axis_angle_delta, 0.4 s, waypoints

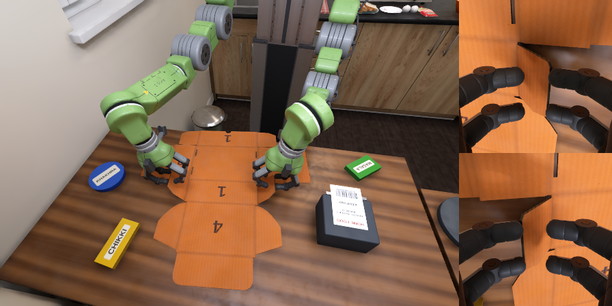R 669 -158 55, -5 19 -98, -28 94 20, 18, tips 18 -17 130, 18 17 131, -18 17 131, -18 -17 130. L 589 116 52, 6 -20 -98, -28 94 -21, 19, tips 18 18 130, 18 -17 130, -18 -17 130, -18 18 130. Base. Camera 945 148 597, -59 -26 -76, -35 93 -4

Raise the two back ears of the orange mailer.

right position: -1.4 4.5 1.1; rotation: 0.94 0.34 0.00 2.2; gripper: 1.5; thumb: 0.0 0.4 0.0; index: 0.0 0.1 0.0; middle: 0.0 0.1 0.0; ring: 0.0 0.2 0.0
left position: 1.3 -4.6 1.4; rotation: -1.00 -0.06 -0.03 1.3; gripper: 0.8; thumb: 0.0 -0.4 -0.1; index: 0.0 0.7 -0.2; middle: 0.0 0.7 -0.2; ring: 0.0 -0.6 -0.3
base: 0.0 0.0 0.0
